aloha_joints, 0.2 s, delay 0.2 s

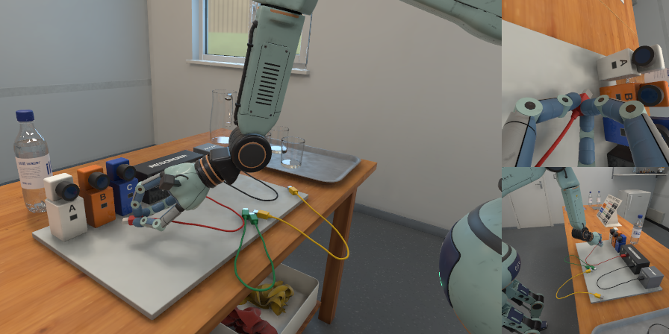R joints -8 54 109 -35 -47 67, 580 195 72, 64 52 -56, 76 -51 40, 5, tips 0 -15 144, 2 1 138, -11 9 144. Torso joints 291. Base. Camera 95 548 389, 52 -78 -34, -82 -56 5
[-0.140, 0.947, 1.901, -0.608, -0.818, 1.164, 0.04, 0.000, -0.015, 0.144, 0.002, 0.001, 0.138, -0.011, 0.009, 0.144, 0.291, 0.000, 0.000, 0.000]

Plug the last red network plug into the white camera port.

[-0.308, 0.932, 1.923, -0.112, -0.832, 1.059, 0.00, 0.000, 0.004, 0.133, -0.007, -0.003, 0.131, 0.007, -0.013, 0.127, 0.291, 0.000, 0.000, 0.000]
